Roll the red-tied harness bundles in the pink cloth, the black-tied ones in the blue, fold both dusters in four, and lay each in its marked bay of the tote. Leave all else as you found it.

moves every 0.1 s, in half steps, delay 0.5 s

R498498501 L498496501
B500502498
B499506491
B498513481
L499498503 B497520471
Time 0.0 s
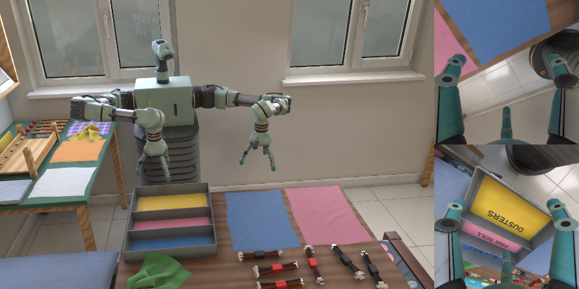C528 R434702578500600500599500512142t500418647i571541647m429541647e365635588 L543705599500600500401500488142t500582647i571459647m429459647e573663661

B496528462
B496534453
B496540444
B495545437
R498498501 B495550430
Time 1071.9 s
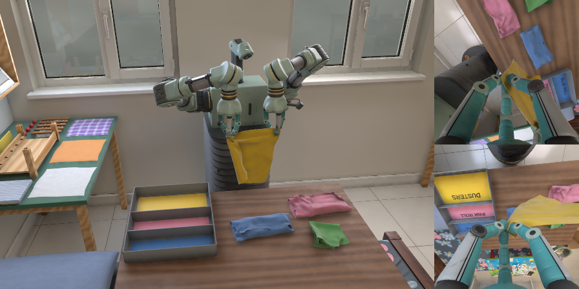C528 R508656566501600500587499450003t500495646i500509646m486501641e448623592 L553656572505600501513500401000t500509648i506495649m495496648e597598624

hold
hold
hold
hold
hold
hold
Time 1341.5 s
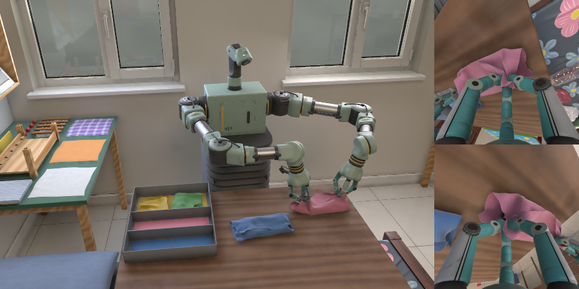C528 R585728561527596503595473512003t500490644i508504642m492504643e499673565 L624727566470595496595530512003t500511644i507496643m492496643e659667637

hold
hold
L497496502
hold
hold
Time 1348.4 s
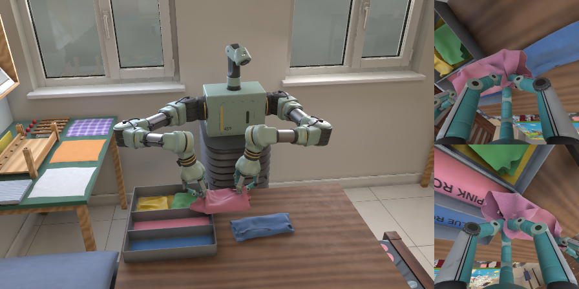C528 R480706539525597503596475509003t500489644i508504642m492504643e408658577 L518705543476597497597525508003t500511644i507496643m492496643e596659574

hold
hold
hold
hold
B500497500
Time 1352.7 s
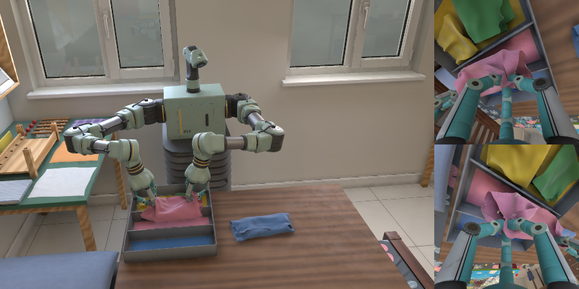C528 R433711532525597503596475508003t500489644i508504642m492504643e361660571 L472710537475597497597525508003t500511644i507496643m492496643e549662569

R501534502 L502534503
R501534502 L501534502
R501534502 L501534502
R501528502 L501530502
R501520502 L502524503
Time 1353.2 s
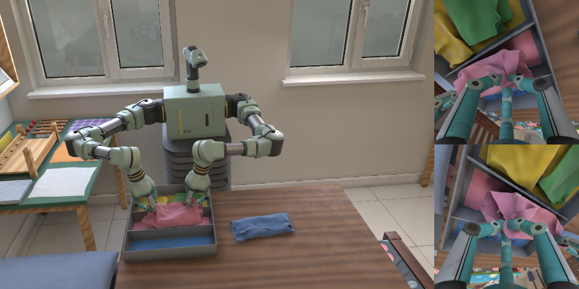C528 R433718532525597503596475508003t500489644i508504642m492504643e361664571 L472717537476597497597525508003t500511644i507496643m492496643e549667569

R502512503
L502504503
hold
hold
hold
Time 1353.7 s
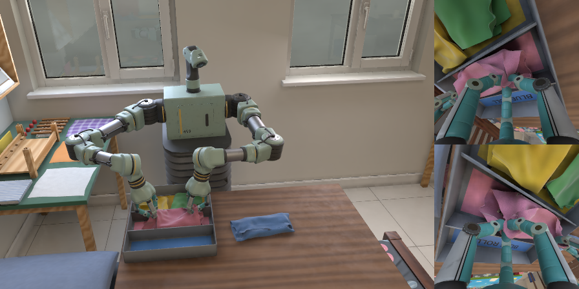C528 R433725532525597503596475508003t500489644i508504642m492504643e361668572 L471724537475597497597525508003t500511644i507496643m492496643e549671569

R498500501 L501500502
R497504502 L504502502
R494510502 L504508502
R494516502 L504512502
R494518502 L504514502
R494520502 L507514503m509505496
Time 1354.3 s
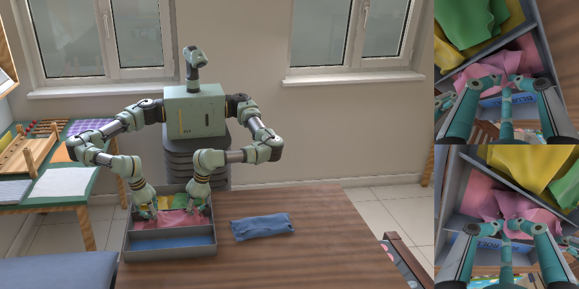C528 R433726532525597503596475508003t500489644i508504642m492504643e361669572 L472725537475597497597525508003t500511644i507496643m492496643e549672569

R492520503 L507514503
R491520501 L507516503t500492497
R491522501 L507516503t500492496
R491522501 L506516501i491504495
R494518502 L504512502t500492496i491505495m509505495
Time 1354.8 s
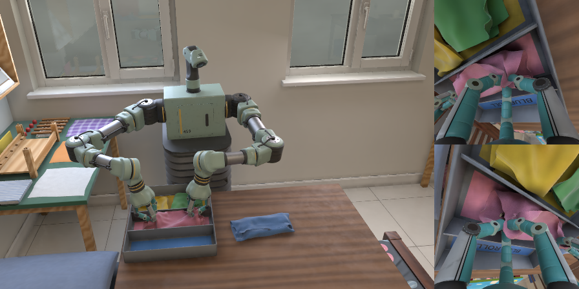C528 R432729532525597503596475508003t500490644i508504642m492504643e360670572 L472727537476597497597525508003t500511644i507496643m492496643e550674570

R495512503 L504510502
hold
R499502503
Lt500491496
hold
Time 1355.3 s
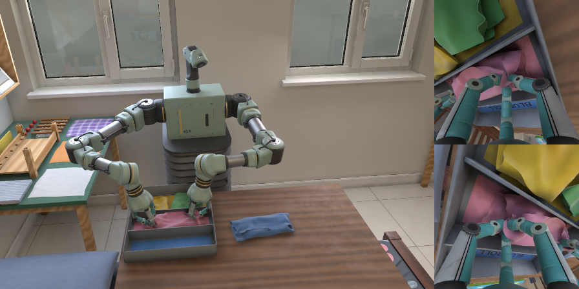C528 R430734532525597503596475508003t500489644i508504642m492504643e359673573 L473731537475597497597525508003t500511645i507496643m492496643e550676570

Lm510505495
hold
R501496502499500503500t500515491i482490487m519489486 L501498502499500498500t500493496i493504496m508505495
R502496503499500506500t500504497i493497496m507496495 L501498502500500496500t500502499i501499500m499500499
R504496502498500511500t500491502i508506503m492505503 L501498502499500491500t500512501i511493502m489494502
R504498502497500518500t500486503i514509505m487509504 L501498502500500486500t500515502i515491503m486492503
R506498501498500523500t500485503i516510505m485510504 L502498503503500482500t500513502i514492503m486492503
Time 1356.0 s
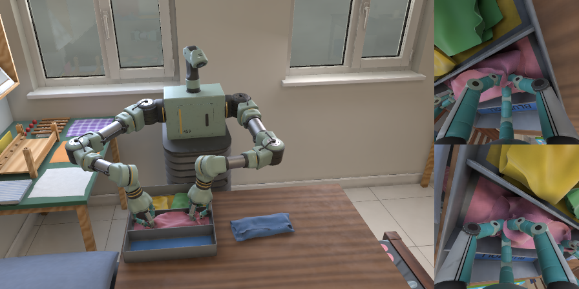C528 R429735532525597503596475508003t500489644i508504642m492504643e359673574 L473731537475597497597525508003t500511645i507496643m492495644e550676570

R506496501496500524500t500492501i510506502m490506502 L501498502501500480500t500506501i508496502m492495502
R504496502498500523500m496502500 L502496503503500482500
R504496502497500518500i500501500 L501496502502500485500m499499500
R502496503498500515500i499500500 L502496503501500487500
R504496502498500508500
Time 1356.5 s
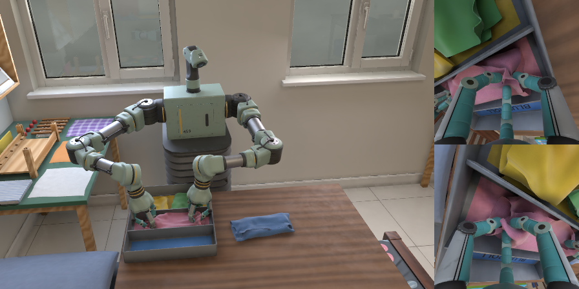C528 R429735532517598502598483509027t500477646i518510646m482511646e362672571 L473732537482598497598519508030t500524647i520488646m481489646e548674569

hold
hold
L501498502
hold
hold
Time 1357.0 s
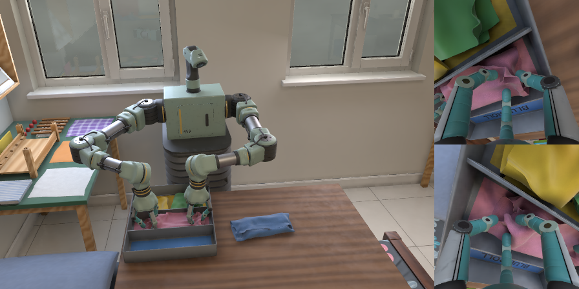C528 R429735532505600500599495509034t500475646i522513646m478513646e366669568 L474732537492600499599508508036t500526647i523487647m477487647e542670567

L501500502
hold
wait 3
R501496502 L502494503
R499492503 L502492503
R499486503 L502486503
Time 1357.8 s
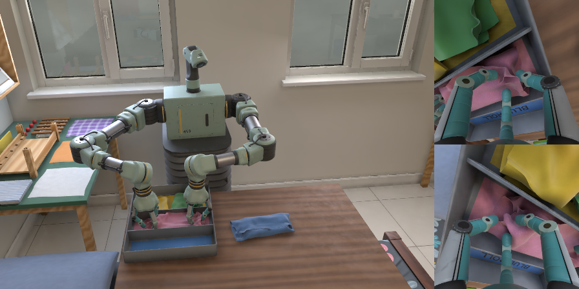C528 R429735532505600500599495509034t500475646i522513646m478513646e366669568 L474732537492600499599508508036t500526647i523487647m477487647e542670567

R499478503 L501480502
R501470502 L501472502
R501464502 L504466502
R501458502 L504460502
R501452502 L507458503
R506446501 L508452502
R513438501 L513448501
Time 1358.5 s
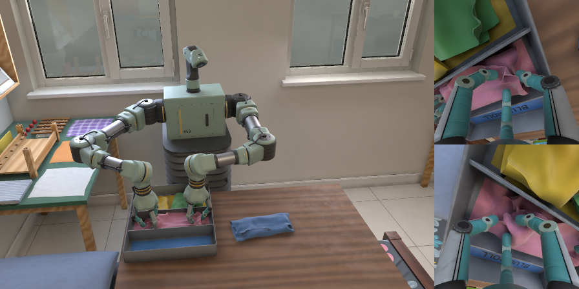C528 R429733532505600500599495509034t500475646i522513646m478513646e366667568 L474730537492600499599508508036t500526647i523487647m477487647e542669567

R523430499 L521440499
R529422498 L529436498
R531426497 L531438497
R528438499 L527448497
R519458500 L518466498
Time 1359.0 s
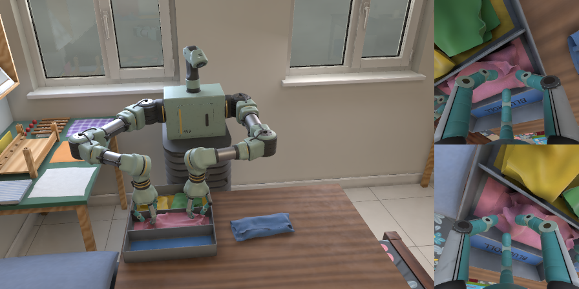C528 R430724532505600500599495509034t500475646i522513646m478513646e366663568 L475722537492600499599508508036t500526647i523487647m477487647e543663567

hold
L504492502
hold
R502498503
hold
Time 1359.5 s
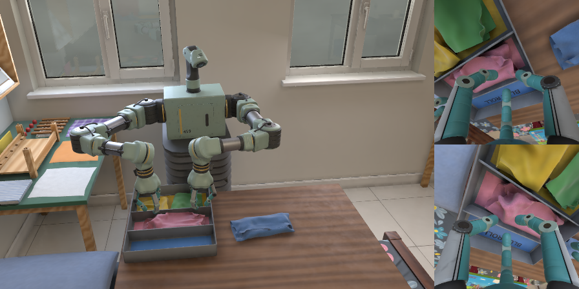C528 R434712531505600500599495509034t500475646i522513646m478513646e370656565 L479712536492600499599508508036t500526647i523487647m477487647e547656568

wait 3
R502498503
hold
hold
R518496503t500492500i507504500m493504500 L521496503499498503500t500507500i506496500m494497500
R535496503501500497500 L544494502
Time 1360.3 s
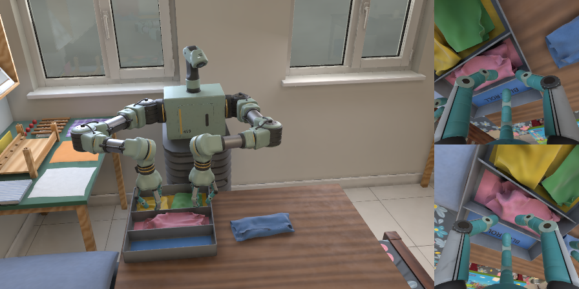C528 R435711531505600500599495509034t500475646i522513646m478513646e371655565 L480711536492600499599508508036t500526647i523487647m477487647e547656568

R563494502 L580494503499498506500
R585492503501498494500 L606492503500498507500
R598492504500498493500 L625494506501498509500
R603492505500496493500 L632494506501498509500
R602494504500498493500 L633494507500498507500
R602494504500496493500 L632494506498498508500
R598496501500498493500 L632496506498498508500
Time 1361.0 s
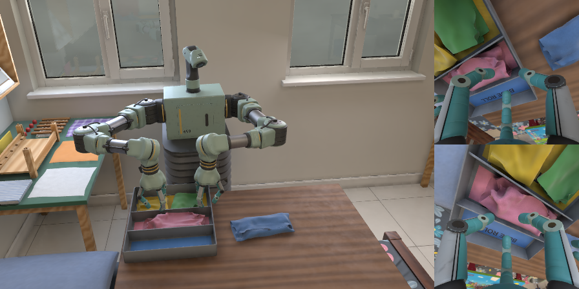C528 R444710531507600501599493509050t500467646i528517646m471517646e376655562 L491710536490599498599510510050t500533647i528483647m472484647e556656571

R596498502500498493500 L632496506499498510500
R594498502499498491500 L632498506499498510500
R593498500501498490500 L630498507499498510500
R590502499501498487500 L630504507499498513500
R587506499500500486500 L629510508498498515500
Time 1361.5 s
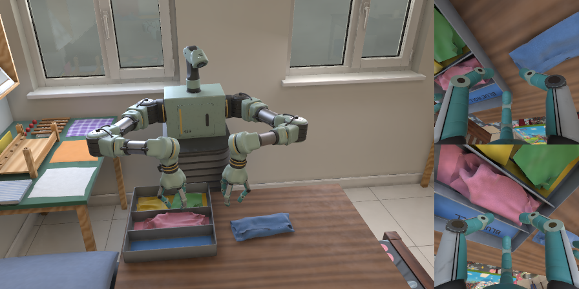C528 R462710532511599502599489511050t500467646i529517646m471517646e390657556 L514710537484599498598516511050t500533647i529483647m471484647e578658582

R585514500502500485500 L627520506499500517500
R584520498501500483500 L627528506497500518500
R582526498501500483500 L626536507497500518500
R579532497501500483500 L626542507497500518500
R576534496502500485500 L624548508497500518500
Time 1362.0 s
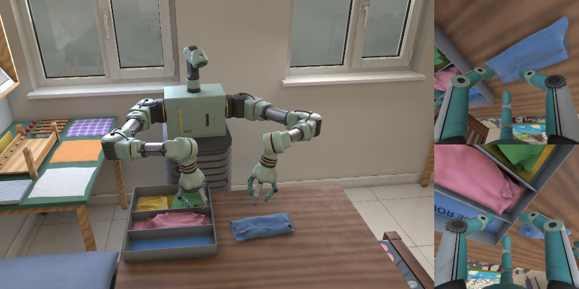C528 R482711531518598503598482512050t500467646i529517646m471517646e404659553 L542711538475597497596525512050t500533647i529483647m471484647e594660597

R573538496500500486500 L619550507497500518500
R562534496501500487500 L601546506498500515500
R548526498500500488500 L581536505498500511500
R528516499 L550520504
hold
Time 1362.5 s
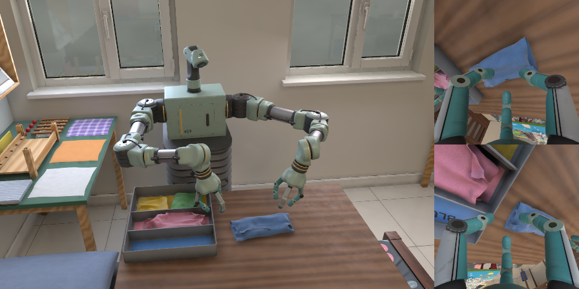C528 R497715531527596504595472512050t500467646i529517646m471517646e415667552 L564717539464593496593536511050t500533647i529483647m471484647e603665610

L507500503
R499498503
L499498503500498500500
hold
hold
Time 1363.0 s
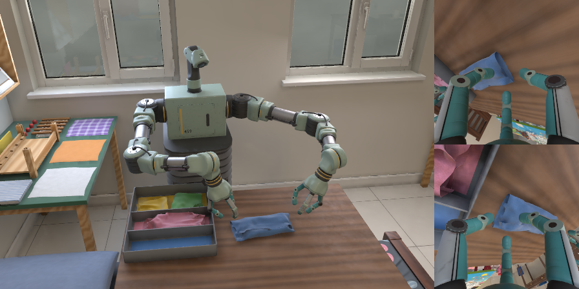C528 R507721530534594504593466512050t500467646i529517646m471517646e421672553 L579725539457590495589544511050t500533647i529483647m471484647e605669613

hold
hold
R494496502 L494494502
hold
L494494502
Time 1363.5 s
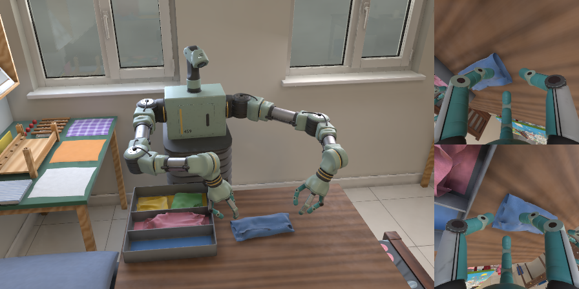C528 R507721530534594504593466512050t500467646i529517646m471517646e421673553 L579725540457590494589544511050t500533647i529483647m471484647e605669614

hold
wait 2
R504502500t500501500i498499500m501499500 L483500496t500506500i505497500m495497500
R514506496501500497500t500507498i491494497m509495497 L467504490
R526514493500500496500t500502499i497498499m503498499 L447510480499500503500
R537518491500500493500t500509498i489494496m511494497 L432514472
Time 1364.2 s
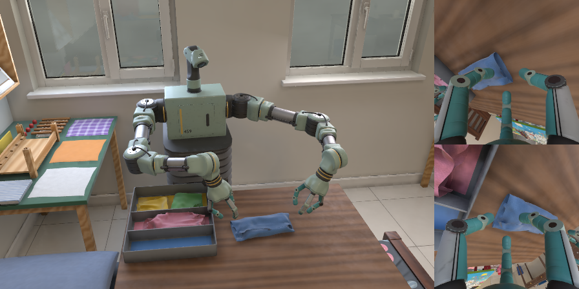C528 R506721530534594504593466512050t500467646i529517646m471517646e421673553 L579724539457590494589544511050t500533647i529483647m471484647e605669614

R537522491500500493500t500498502i504502502m497502502 L430516472499500506500
R531524492500500493500 L439516475
R518526495 L457516485
R509526499500500496500t500498500 L474516493
R503526501 L485518498
R499528503501500497500 L491516501
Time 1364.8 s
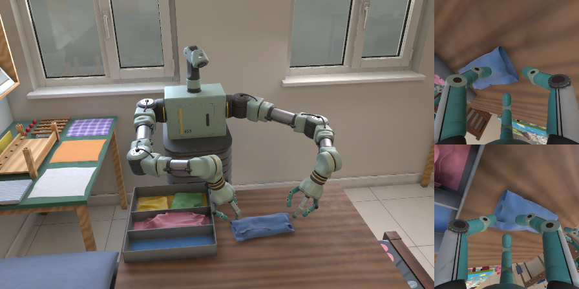C528 R512724528537593505592463512037t500472646i522513645m478513645e425675553 L569727535455589494589545511062t500539647i533480647m466481647e602671609

R498528504 L494518502
R497528502501500497500 L496518500
R497528502 L496518500
R497528502 L496516500
R498524501 L497512502
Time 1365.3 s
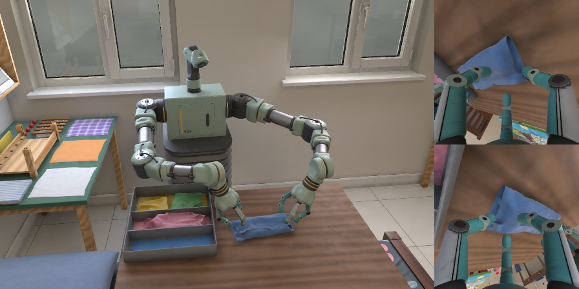C528 R514730528539592505591461512046t500469646i527515647m473515646e427679554 L564731533454589494588546511062t500539647i533480647m466481647e600673607

R498518501499500498500 L498510501
R498512501
R497504502
Lt500501500
L497500502
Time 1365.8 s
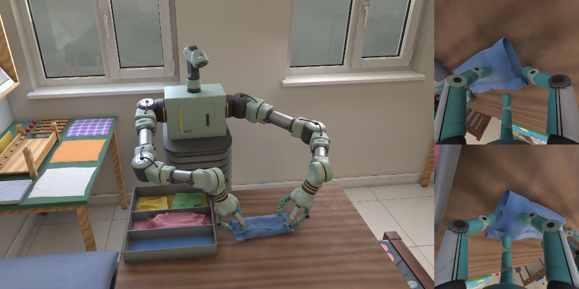C528 R514735528540592505591460511046t500469646i527515647m473515646e427683555 L564734533454589494588546511062t500539647i533480647m466481647e600675606

Rt500499501
hold
Rt500498501
R499500503501500497500 Lt500502500
R499500503501500494500 L497500502499502503500
R501500502500500493500t500497501
R501500502502500492500
R502500503502500492500 L497500502499500503500
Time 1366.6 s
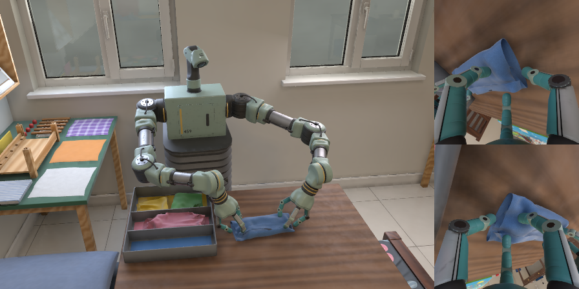C528 R514737528540591505591460512045t500470646i527515647m473515646e427684555 L564735533455589494588546511061t500538646i533480647m466481647e600676606

hold
Lt500502501
R499502503t500497501
hold
L497502502
R499502503501500497500 Lt500497501i496503500m504502500
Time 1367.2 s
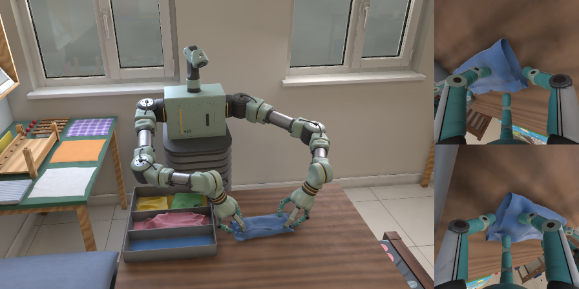C528 R514736527544590505589456511045t500469647i527515647m473515646e425686556 L564735533454588494588547511062t500539646i533480647m466481647e600676606

R502502503500500493500 L497502502500500504500t500496500i495503500m505502500
R504500502501500487500 L494502502500500507500t500495500m505502500
R507500503502500477500 L494502502498500511500t500498500i498502500m502501500
R509498503504500469500t500497501 L493502500497500514500t500496499i494504498m505503498
R508498505504500469500 L493502500497500514500t500491498i489507497m510506497
R508498505503500472500 L493502500499500513500t500487496i483510494m515509494
R505498504 L496500500t500489497i485510495m513508496
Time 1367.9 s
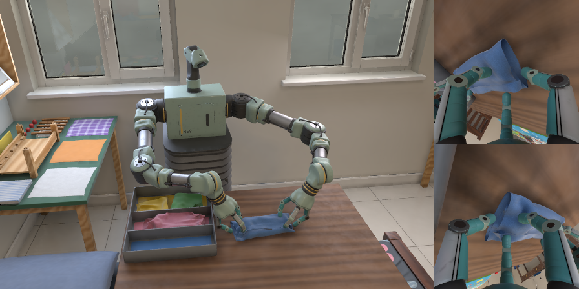C528 R515736527546589506588453511045t500469647i527515647m473515646e424687556 L564735533452588494587548511054t500535647i531482647m470483647e600676606

Li491507497m507504498
R499500503501500494500t500496501 Lt500499501i499503501m500500502
R499500503 Lt500501502i502500503m497499503
Lt500502502i504500503m496498503
Li504500502
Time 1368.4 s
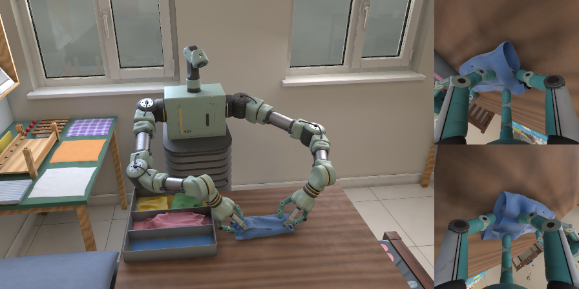C528 R516735528560580507579440510045t500469647i527515647m473515646e420694558 L562736533445583493583555510030t500524644i519487644m482489643e600679607

Lt500501501i504500502
Lm498499501
Lt500501501i503500502
R501502502 L497500502500500500500t500498500i500502500m501501500
R505502504 L497500502498500504500
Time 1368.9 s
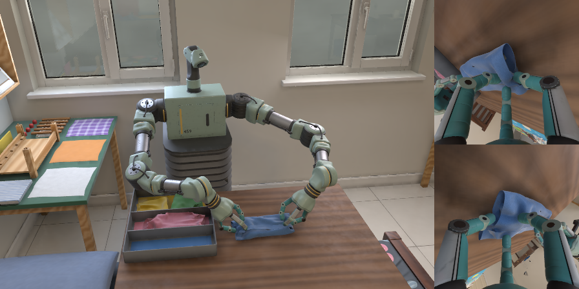C528 R517735528562578508577437510046t500469647i527515647m473515646e419695558 L563736533444583493582556510025t500522645i515489644m483490645e600679607

R512500504t500497501 L497502502498500508500
R520500506 L496502500498500515500i502501501m500500501
R525500505 L494504502497500518500
R523500507 L494504502497500518500t500501501m498500501
R518500505 L494502502499500513500
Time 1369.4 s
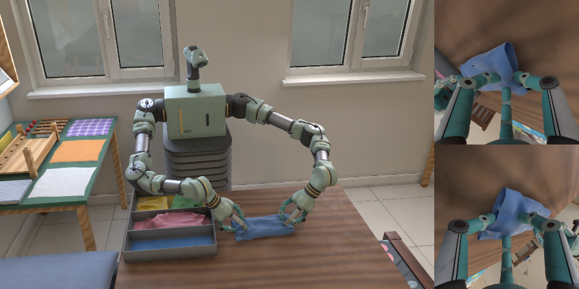C528 R517735528562578508577437510046t500469647i527515647m473515646e419695558 L562736533443582493582557510024t500521646i516489644m483490645e600679607

hold
L496500500499500503500i502501501
hold
R501500502 L497500502m499500501
hold
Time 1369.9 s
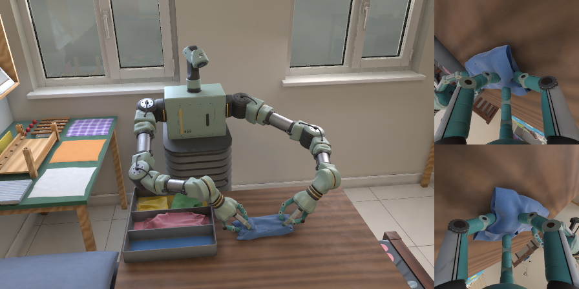C528 R521735529562578508577438510046t500469647i527515647m473515646e423695558 L562736533435576492575565509025t500521646i516489645m483489646e600681608

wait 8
R504500502 L494496502501500502500i502500501m499500500
R507500503501500497500 L494492502499500503500t500502500i504499501m497499500
R509498503498500501500 L491492501501500497500t500505500i507498501m495498500
R509498503498500508500 L490492499501500490500t500506500i507497501m494497500
R509500503497500514500 L488494500501500483500t500505500
R509500503497500518500 L488496500501500480500t500504500
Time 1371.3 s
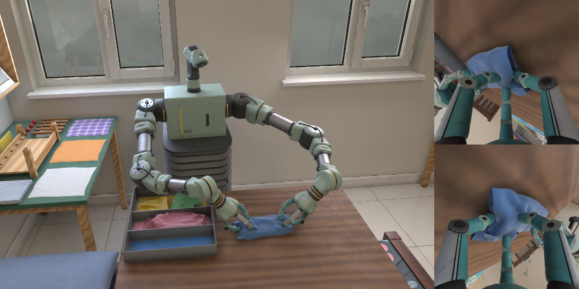C528 R521735528562578508577437510046t500469647i527515647m473515646e423694558 L562736533434575491574566509025t500521646i516489645m482489646e599682608

R505502504498500515500t500498501 L492498503501500480500t500501500
R504502502499500513500 L494498502502500485500
R499502503498500508500 L496498500502500489500
R499502503 L496498500501500494500
Rt500498500 L497500502i501500500
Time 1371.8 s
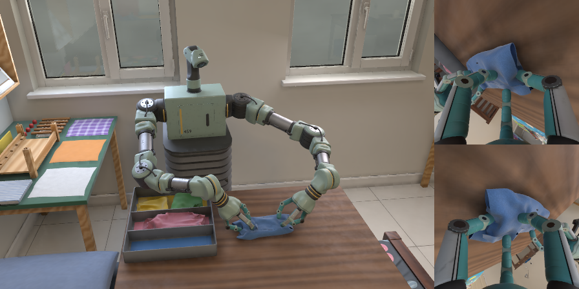C528 R523735529557582507582443510046t500468647i527515647m473515646e427692558 L560735532440580492579561510039t500528646i524486646m476486646e600680607

hold
Rt500498500
Li501501501
Rm499498501
hold
